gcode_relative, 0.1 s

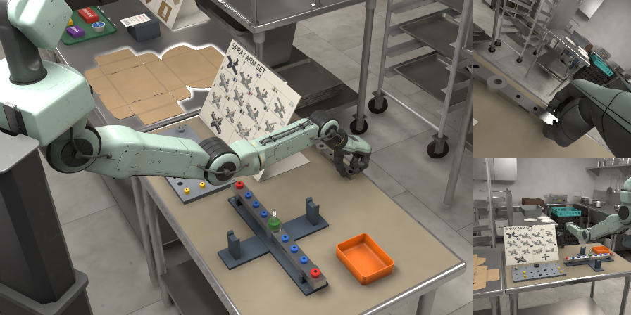R 801 -370 18, 0 0 -100, 86 -51 0, 18, tips 20 37 148, 31 74 150, 8 74 149, -13 49 74. Base. Camera -636 -864 1265, 66 42 -62, 50 -86 -4

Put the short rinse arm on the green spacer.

G91 G1 X-2.9 Y-3.7 Z0.0 A0.0 B0.0 C0.0 S3.2
